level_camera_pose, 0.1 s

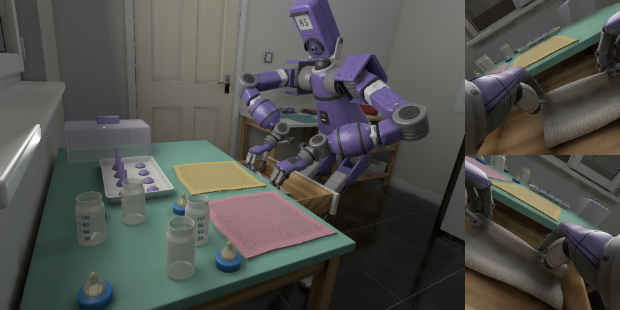R 129 414 1094, -13 96 -25, -86 -24 -46, 0, tips 17 45 121, 22 60 126, 4 56 125, -13 51 121. L 195 412 951, -28 96 3, 86 24 46, 0, tips 15 -43 123, 17 -59 126, 4 -57 125, -12 -52 122. Base. Camera 1142, 2 30 95, 100 -7 0
R532603523487596475414476454000t500500500i500500500m500500500r500500500 L549603488472596503586524546000t500500500i500500500m500500500r500500500 B500500500

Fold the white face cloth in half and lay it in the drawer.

R531605523485595474415474454000t501522489i498480492m501491496 L548605487470596502585526545000t504476488i502520492m501508496
